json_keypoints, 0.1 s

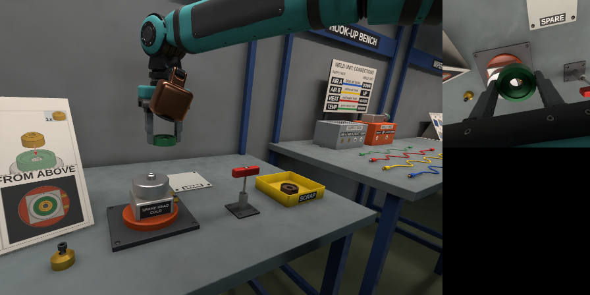R 531 405 188, 0 0 -100, 32 -95 0, 57. Camera -12 402 306, 94 -25 -24, -24 -97 7
{"arm": {"points": [530.3, 405.3, 308.0, 518.1, 441.6, 187.9, 543.1, 368.3, 188.1]}}

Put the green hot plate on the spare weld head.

{"arm": {"points": [482.6, 429.1, 320.6, 468.4, 459.1, 200.5, 495.0, 397.4, 200.7]}}
